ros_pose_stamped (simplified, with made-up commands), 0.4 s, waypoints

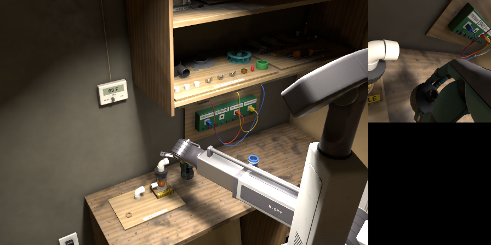R 612 396 139, 0 0 -100, 91 -42 0, 50, tips 15 14 122, 23 79 123, 6 79 123, -8 29 64, -17 31 56. Base. Camera -612 549 1160, 84 -10 -53, -11 -99 0
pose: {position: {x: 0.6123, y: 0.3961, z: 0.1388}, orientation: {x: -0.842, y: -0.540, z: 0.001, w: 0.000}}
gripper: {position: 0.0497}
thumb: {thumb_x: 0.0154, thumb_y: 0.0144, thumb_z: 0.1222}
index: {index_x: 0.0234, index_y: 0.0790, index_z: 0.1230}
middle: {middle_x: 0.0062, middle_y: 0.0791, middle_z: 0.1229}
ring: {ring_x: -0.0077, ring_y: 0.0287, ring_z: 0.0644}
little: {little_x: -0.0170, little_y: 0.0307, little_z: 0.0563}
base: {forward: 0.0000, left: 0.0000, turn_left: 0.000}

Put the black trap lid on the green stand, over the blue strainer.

pose: {position: {x: 0.6546, y: 0.3104, z: 0.1649}, orientation: {x: -0.755, y: -0.656, z: 0.000, w: 0.000}}
gripper: {position: 0.0349}
thumb: {thumb_x: 0.0174, thumb_y: 0.0424, thumb_z: 0.1142}
index: {index_x: 0.0220, index_y: 0.0652, index_z: 0.1214}
middle: {middle_x: 0.0060, middle_y: 0.0640, middle_z: 0.1189}
ring: {ring_x: -0.0079, ring_y: 0.0286, ring_z: 0.0638}
little: {little_x: -0.0166, little_y: 0.0308, little_z: 0.0572}
